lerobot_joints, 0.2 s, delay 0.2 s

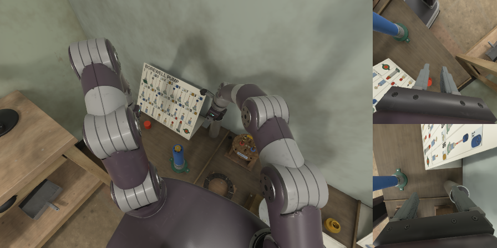R joints -31 55 17 59 16 43 115, 513 131 232, 2 23 -97, 100 -9 0, 82. L joints 43 28 28 97 -4 37 -15, 307 437 248, -14 -7 -99, -42 91 -1, 29. Torso joints 828. Base. Head 24 56. Camera 8 32 931, 51 23 -83, 41 -91 0
{"right_j1.pos": -30.9, "right_j2.pos": 54.9, "right_j3.pos": 16.8, "right_j4.pos": 58.6, "right_j5.pos": 15.8, "right_j6.pos": 42.7, "right_j7.pos": 115.0, "right_grip.pos": 88, "left_j1.pos": 43.4, "left_j2.pos": 27.7, "left_j3.pos": 27.7, "left_j4.pos": 96.8, "left_j5.pos": -4.4, "left_j6.pos": 36.5, "left_j7.pos": -14.7, "left_grip.pos": 31, "t1.pos": 827.5, "forward.pos": 0.0, "left.pos": 0.0, "turn_left.pos": 0.0, "pan.pos": 24.0, "tilt.pos": 56.0}

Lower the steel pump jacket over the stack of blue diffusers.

{"right_j1.pos": -25.0, "right_j2.pos": 65.6, "right_j3.pos": 12.2, "right_j4.pos": 47.7, "right_j5.pos": 19.1, "right_j6.pos": 44.6, "right_j7.pos": 115.8, "right_grip.pos": 88, "left_j1.pos": 43.5, "left_j2.pos": 27.8, "left_j3.pos": 27.7, "left_j4.pos": 96.8, "left_j5.pos": -4.4, "left_j6.pos": 36.5, "left_j7.pos": -14.8, "left_grip.pos": 31, "t1.pos": 827.5, "forward.pos": 0.0, "left.pos": 0.1, "turn_left.pos": 0.0, "pan.pos": 24.0, "tilt.pos": 56.0}
